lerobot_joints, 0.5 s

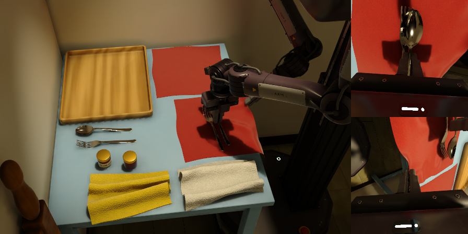R joints 9 21 -122 77 75 -51 -32, 171 -83 22, 64 0 -77, 77 0 64, 2. L joints -3 8 -45 83 -13 -75 -21, 303 -1 44, 0 0 -100, -98 -19 0, 6. Torso joints 943. Base. Camera 546 841 1039, -8 -65 -75, -99 12 0
{"right_j1.pos": 8.6, "right_j2.pos": 21.2, "right_j3.pos": -122.3, "right_j4.pos": 76.9, "right_j5.pos": 74.9, "right_j6.pos": -51.1, "right_j7.pos": -32.0, "right_grip.pos": 2, "left_j1.pos": -2.6, "left_j2.pos": 7.7, "left_j3.pos": -45.2, "left_j4.pos": 82.5, "left_j5.pos": -13.4, "left_j6.pos": -74.7, "left_j7.pos": -20.6, "left_grip.pos": 5, "t1.pos": 943.5, "forward.pos": 0.0, "left.pos": 0.0, "turn_left.pos": 0.0}

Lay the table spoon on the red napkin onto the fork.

{"right_j1.pos": 8.5, "right_j2.pos": 21.2, "right_j3.pos": -122.4, "right_j4.pos": 76.8, "right_j5.pos": 75.0, "right_j6.pos": -51.0, "right_j7.pos": -32.1, "right_grip.pos": 3, "left_j1.pos": -0.7, "left_j2.pos": 6.5, "left_j3.pos": -44.6, "left_j4.pos": 78.3, "left_j5.pos": -13.6, "left_j6.pos": -72.6, "left_j7.pos": -21.3, "left_grip.pos": 5, "t1.pos": 943.5, "forward.pos": -0.2, "left.pos": 0.0, "turn_left.pos": 0.0}
